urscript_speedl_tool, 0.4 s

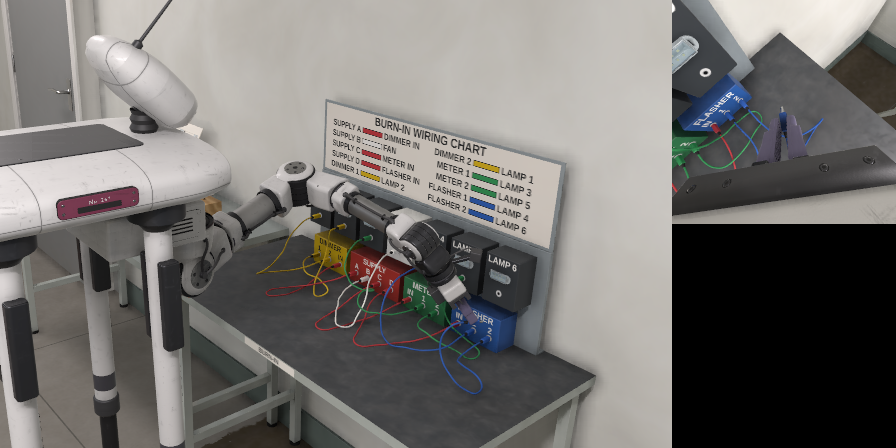R 324 762 1474, 57 82 11, 18 1 -98, 10. Camera 922, 1 35 94, 100 -4 0

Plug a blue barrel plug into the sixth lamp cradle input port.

speedl(in_tool([0.052, -0.113, 0.000, 0.62, 0.00, -0.90]), a=5)
rq_move(255)
